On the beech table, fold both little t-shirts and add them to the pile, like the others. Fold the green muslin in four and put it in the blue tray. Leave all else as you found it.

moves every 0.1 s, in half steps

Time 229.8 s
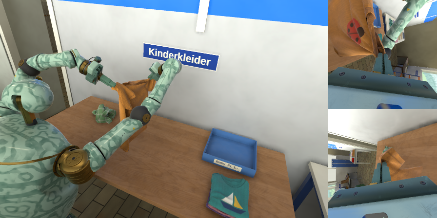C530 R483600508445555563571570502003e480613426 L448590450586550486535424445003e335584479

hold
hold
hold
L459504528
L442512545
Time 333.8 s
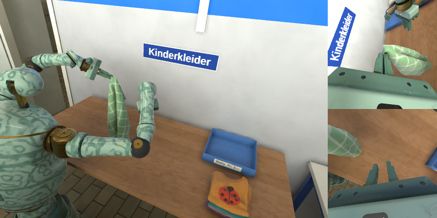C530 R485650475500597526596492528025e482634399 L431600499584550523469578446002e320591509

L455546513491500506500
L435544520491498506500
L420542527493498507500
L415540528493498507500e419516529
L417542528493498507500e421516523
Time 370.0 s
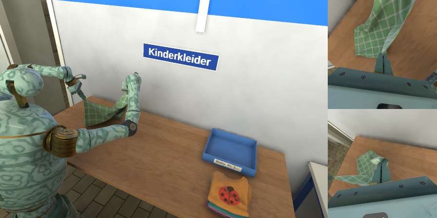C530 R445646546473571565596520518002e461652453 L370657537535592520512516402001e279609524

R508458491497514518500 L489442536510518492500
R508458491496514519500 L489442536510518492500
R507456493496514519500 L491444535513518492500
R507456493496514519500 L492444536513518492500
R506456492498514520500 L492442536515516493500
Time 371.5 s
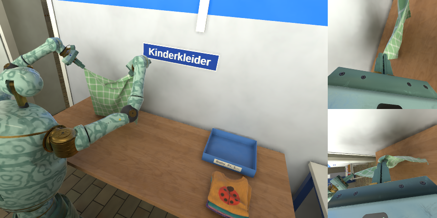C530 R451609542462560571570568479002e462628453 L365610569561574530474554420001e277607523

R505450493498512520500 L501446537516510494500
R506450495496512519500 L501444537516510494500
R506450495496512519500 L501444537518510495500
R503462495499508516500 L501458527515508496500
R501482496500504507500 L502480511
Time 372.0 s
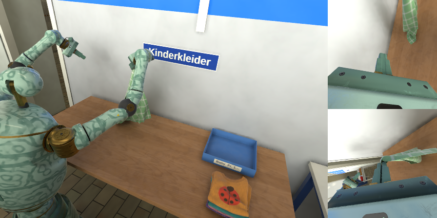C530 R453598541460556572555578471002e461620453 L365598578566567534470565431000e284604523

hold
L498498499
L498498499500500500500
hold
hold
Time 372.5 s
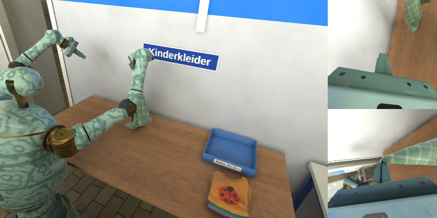C530 R453598541460556573555578471002e461619453 L366597578566567534470565431000e285604523

hold
hold
hold
hold
hold
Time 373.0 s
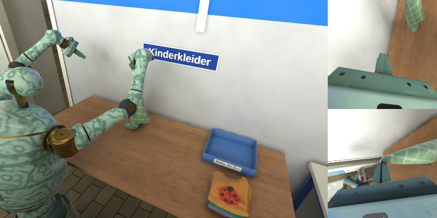C530 R453598541460556573555578471002e461619453 L366597578566567534470565431000e285604523

hold
hold
hold
hold
hold
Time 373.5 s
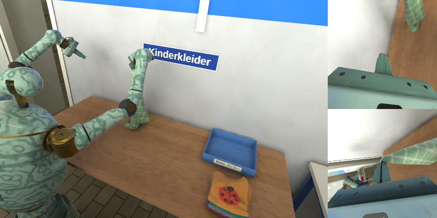C530 R453598541460556573555578471002e461619453 L366597578566567534470565431000e285604523

hold
hold
hold
hold
hold
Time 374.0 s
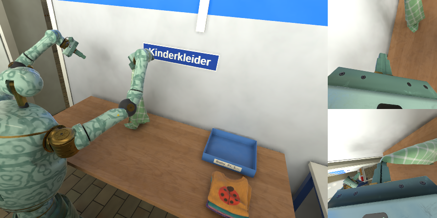C530 R453598541460556573555578471002e461619453 L366597578566567534470565431000e285604523

hold
hold
hold
hold
hold
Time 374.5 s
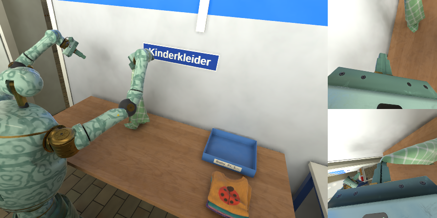C530 R453598541460556573555578471002e461619453 L366597578566567534470565431000e285604523

hold
hold
hold
hold
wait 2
L505516489498492496530
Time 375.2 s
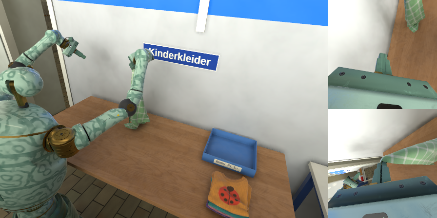C530 R453598541460556573555578471002e461619453 L366597578566567534470565431000e285604523

L510534478494482491500
L510542475492478487500
L510542475492480487500
L513542475494480488500
L513542475492480490500
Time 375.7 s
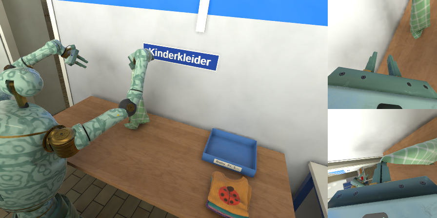C530 R453598541460556573555578471002e461619453 L369609572566562544492563423030e275610524

L511542474492480490500
L511542474494480488500
L512540476492480487500
L512540476492480487500
L513540475492480490500
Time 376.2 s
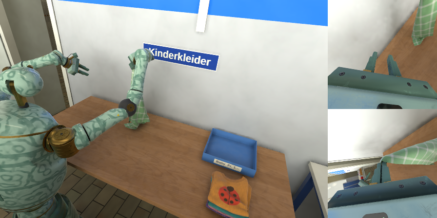C530 R453598541460556573555578471002e461619453 L372620566563558551513558419030e271613524

L513542475492480490500
L513542475494480488500e502502501
L510542475494480488500e504498501
L510540475492480490500e509502504
L513542475491480489500
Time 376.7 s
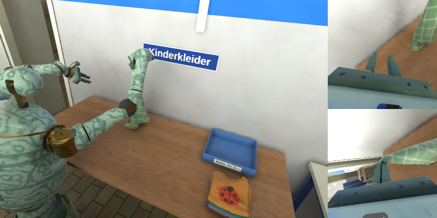C530 R453597540460556573555578471002e461619453 L376633559558555560536549421030e272614524

L513542475492480487500
L512542476494478488500
L512542476492478490500
L513540475492480490500
L513542475494480488500
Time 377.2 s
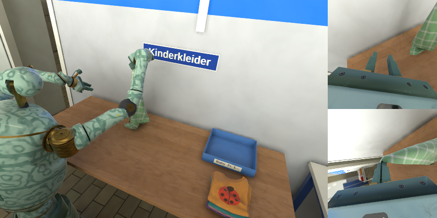C530 R453598540460556573555578471002e461619453 L379643553552553567554540426030e279616526

L513542475492480487500
L513542475491480489500
L512542476492478490500
L510542475494478488500e544502504
L510542475494478488500e544506504
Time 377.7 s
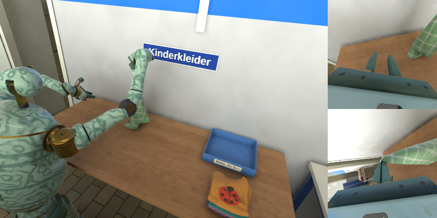C530 R453598540460556573555578471002e461619453 L383656546543552573573527437030e290619528

L512540476494480488500e547514503
L513540475492480490500e548512501
L513542475492480490500
L513542475494478488500
L512544476492478487500
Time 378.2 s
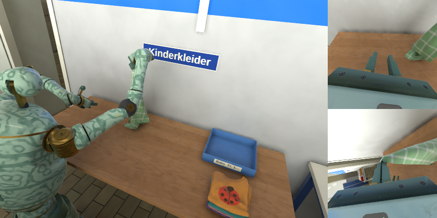C530 R453598540460556573555578471002e461619453 L386667540534553578586515452030e303623529

L512542476492480487500
L510542475492480490500
L510540475492478490500
L513540475492478490500
L512538476494482488500
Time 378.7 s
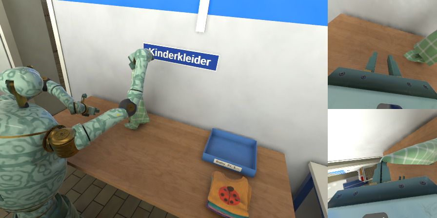C530 R453598540460556573555578471002e461619453 L390679534524555580595503469030e316628527

L506524485496488492500
hold
hold
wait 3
R498498499
R496498499 B500498500
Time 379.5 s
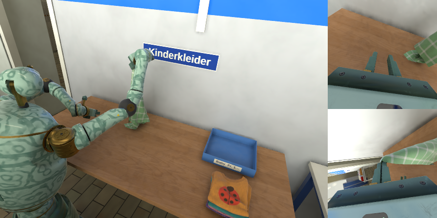C530 R453598541460556573555578471002e461619453 L390681533523556580596500473030e319630526

R493498500 B500497500
R493498503 L501500498 B500496500
R491498503 B500495500
R488498504 B500494500
R488498504 B500493500
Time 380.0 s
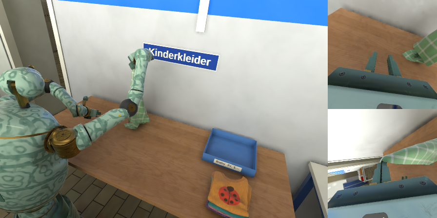C530 R453597541460556573555578471002e462620452 L392681532523556580596500473030e321630525

R484498506 B500491500
R481498506 B500490500
R481500506 B500490501
R480498508 B500489501
R476498510 B500488500
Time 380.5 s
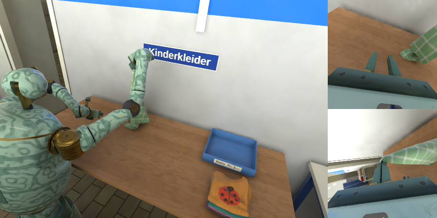C530 R453598541460556572555578471002e465620452 L396681530523556580596500473030e326630523

R477498508 B500487500
R475498507 B500486500
R473498511 B500485500
R472498512 B500485500
R470498511 B500485500
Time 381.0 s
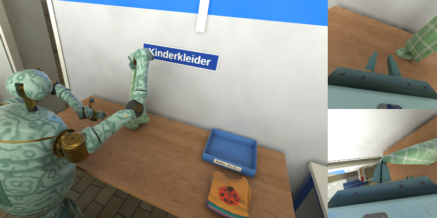C530 R453597541460556572555578471002e470620451 L404681526523556580596500473030e333630519

R470498511 B500484500
R470498511 B500483501
R470498511 B500483501
R469498513 B500483500
R466498513 B500483500
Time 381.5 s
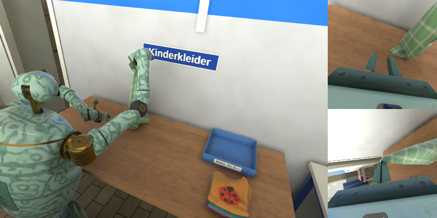C530 R453597541460556572556578471002e475619451 L412681523522556580596500473030e341630516

R469498513 B500483500
R469498513 B500483500
R469498513 B500483501
R469498513 B500483501
R468498512 B500483500
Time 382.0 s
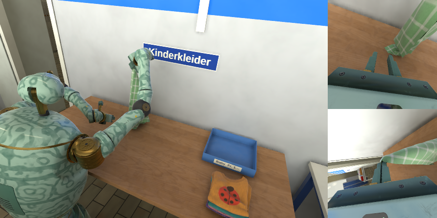C530 R452597541460556572556578471002e479618450 L420681519522556580596500473030e349630512

R472498509 B500484500
R472498509502500501500 B500485500
R470498511 B500485500
R472498512 B500485500
R476498510 B500486500
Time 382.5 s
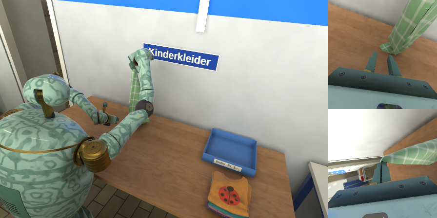C530 R452597541459556572555578471002e482617449 L428681516522556580596500473030e357630508

R477498508 B500486501
R474498509 B500487501
R477498508 B500488500
R480498508 B500489500
R481498506 B500490500
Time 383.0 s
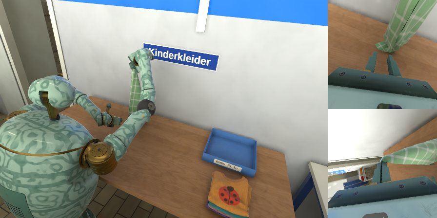C530 R453597541459556572555578471002e484616449 L434681513522556580596500473030e363630506

R484498506 B500491500
R487498505 B500492500
R488500504 B500494500
R489498502 B500495500
R489498502 B500495500
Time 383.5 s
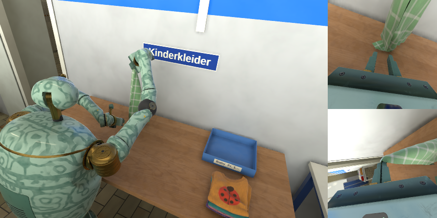C530 R453598541459556573555578471002e486616448 L437681511522556580596500473030e367630504

R492498502 B500496500
hold
hold
hold
hold
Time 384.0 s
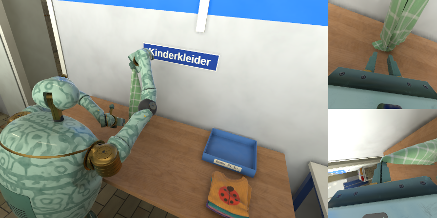C530 R452597541459556573556578471002e486616448 L438681511522556580596500473030e368630504

hold
hold
hold
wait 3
L511508512500498500500
L521518526500494500500
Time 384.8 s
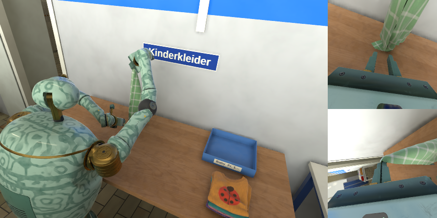C530 R453597541460556573555578471002e486616448 L439682512522556580597500474030e368631503

L524524529500494500500
L521522526500494500500
L516520526
L515518525501498498500
L514516522
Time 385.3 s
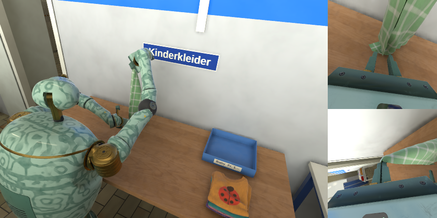C530 R453597541460556573555578471002e486616448 L445688520518556581598500479030e371637502

L511516522
L508514520
L506514519
L505514521
L504512519
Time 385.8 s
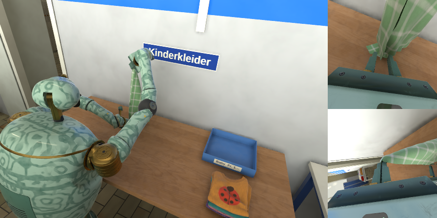C530 R453597541460556573555578471002e486616448 L447692525518556581598500479030e372640502

L500510517
L500510514
hold
L499500502
hold
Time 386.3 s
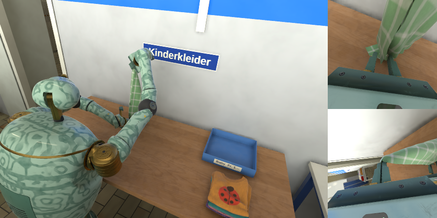C530 R453597541459556573555578471002e486616448 L447695529518556581598500479030e371642502

hold
L501498498500500500492
hold
L499498497500500500492
hold
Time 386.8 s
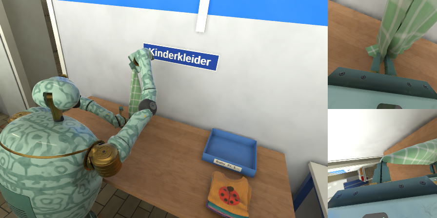C530 R453597541459556573555578471002e486616448 L447694529518556581598500479014e371641502

L498498499500500500494
L500500500
L500500500500500500497
hold
hold
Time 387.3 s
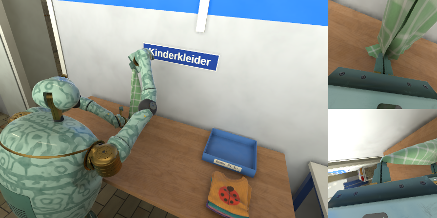C530 R453597541459556573555578471002e486616448 L447695529518556581598500479002e371642502

hold
L498498499500500500497
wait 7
R498500496501500503500 L491490499500506507500
R499502494499502504500 L481480499501512513500
R501504491499502504500 L474476499500512514500e476468510
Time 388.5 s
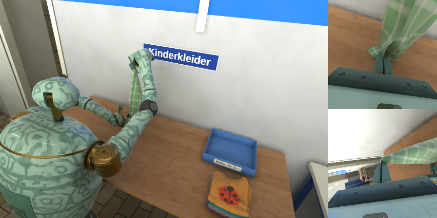C530 R453598540459555573554579471002e487616448 L445692529519557580596506473002e369639503

R501506488499500504500 L474476499499512516500
R501504488498500506500 L475476497500512517500
R501502488498502506500 L475474497500512517500
R500502486498502506500 L472470498500512517500
R501502484498500506500 L473470496499514516500
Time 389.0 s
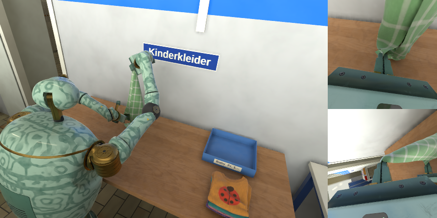C530 R453599537457554573549581469002e491620447 L438685529519560577590520462002e362632506

R503502482497500508500 L473468496499514516500
R504500481497502508500 L471466497500512517500
R505500479497502508500 L469462496500512517500
R505500475497502508500 L467458494500514517500
R508502471497502508500 L465458495500514517500
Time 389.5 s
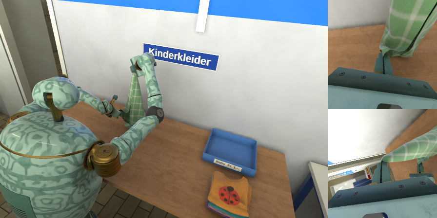C530 R455600532455552572542584466002e495623444 L429675528520564575580533450002e352624506

R507502469497502508500 L463456494500512517500
R508500467496502509500 L463452494502512518500
R509500465496502509500 L463452494502514518500
R509500462496502509500 L461450493499514519500
R510502461496502509500 L461450493499512519500
